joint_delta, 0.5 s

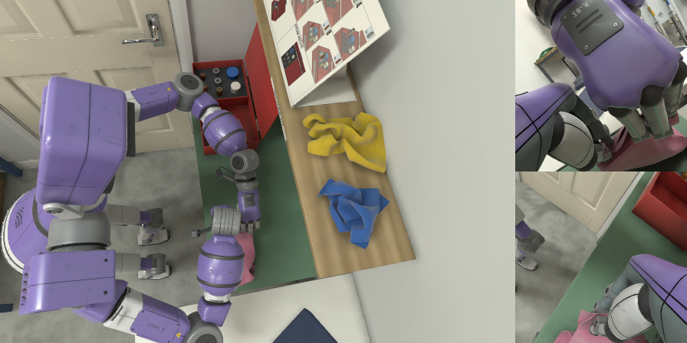R joints 83 34 -60 122 73 -98 -14, 376 -73 111, 1 -41 -91, -2 91 -41, 0, tips 14 40 125, 21 50 125, 2 49 126, -12 46 121. L joints 92 35 -80 99 108 -37 -47, 459 -71 112, 1 -41 -91, -2 91 -41, 0, tips 14 -42 124, 23 -52 125, 6 -52 127, -13 -47 122. Torso joints 419. Base. Camera 364 -247 1113, 15 34 -93, 98 -15 11

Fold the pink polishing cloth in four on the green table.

R479420443442420527516500t507542476i497475487m503486491r501495498 L430556530479569479356500t507463478i496521489m499515492r500500500 B500500500
